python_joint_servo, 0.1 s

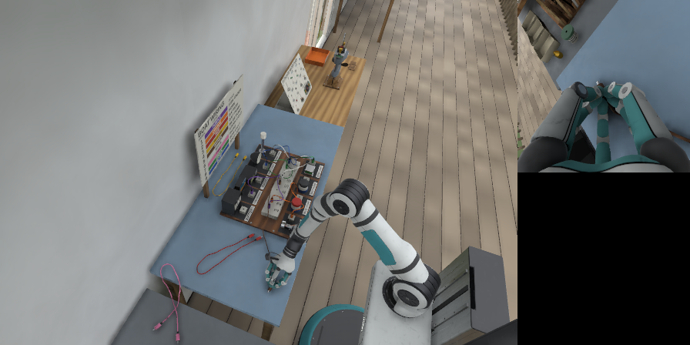R joints 20 52 114 72 49 18, 516 30 827, 18 70 -69, -17 -67 -72, 9, tips 0 -11 145, 10 -4 145, 9 9 146, -10 10 146, -10 -3 145. Torso joints 735. Base. Camera 417 582 2196, 22 -62 -76, -93 -38 4
arm.servo_j([0.341, 0.913, 1.993, 1.264, 0.853, 0.309])
arm.gripper.move(0.009)
arm.move_thumb(0.000, -0.011, 0.145)
arm.move_index(0.010, -0.004, 0.145)
arm.move_middle(0.009, 0.009, 0.146)
arm.move_ring(-0.010, 0.010, 0.146)
arm.move_little(-0.010, -0.003, 0.145)
torso.move(0.735)
base.move(0.000, 0.000, 0.000)

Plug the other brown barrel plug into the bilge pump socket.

arm.servo_j([0.323, 0.884, 1.944, 1.092, 0.858, 0.533])
arm.gripper.move(0.000)
arm.move_thumb(0.000, -0.009, 0.144)
arm.move_index(0.006, -0.002, 0.143)
arm.move_middle(0.003, 0.004, 0.143)
arm.move_ring(-0.004, 0.006, 0.142)
arm.move_little(-0.005, -0.001, 0.142)
